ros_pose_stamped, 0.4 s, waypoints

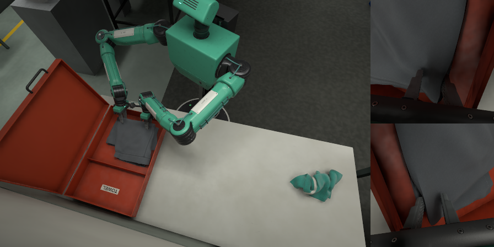R 555 -242 855, 38 18 -91, 84 35 42, 32. L 484 -78 855, 38 17 -91, -84 -34 -42, 34. Base. Camera 714 481 1944, -32 -32 -89, -64 76 -4
right_pose: {position: {x: 0.5549, y: -0.2422, z: 0.8553}, orientation: {x: 0.537, y: 0.816, z: 0.185, w: 0.109}}
right_gripper: {position: 0.0316}
left_pose: {position: {x: 0.4837, y: -0.0784, z: 0.8553}, orientation: {x: -0.811, y: 0.544, z: -0.114, w: 0.183}}
left_gripper: {position: 0.0342}
base: {forward: 0.0000, left: 0.0000, turn_left: 0.000}

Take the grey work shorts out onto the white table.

right_pose: {position: {x: 0.4938, y: -0.2382, z: 1.0011}, orientation: {x: 0.497, y: 0.861, z: 0.085, w: 0.062}}
left_pose: {position: {x: 0.4405, y: -0.0637, z: 1.0016}, orientation: {x: -0.860, y: 0.499, z: -0.064, w: 0.087}}
